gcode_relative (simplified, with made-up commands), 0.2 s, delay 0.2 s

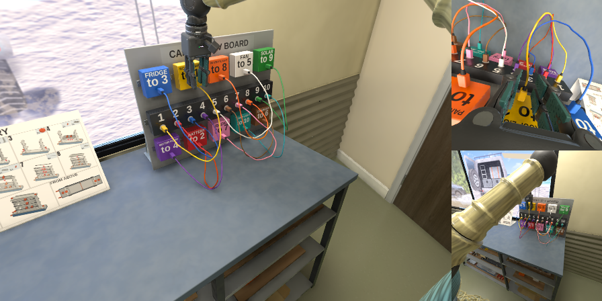R 897 -288 1200, 16 -2 -99, 12 99 0, 29. Camera 231 162 1439, 64 -54 -55, -66 -75 -3

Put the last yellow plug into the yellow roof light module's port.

G91 G1 X-32.5 Y4.1 Z26.1 A0.0 B0.0 C0.0 S50.0
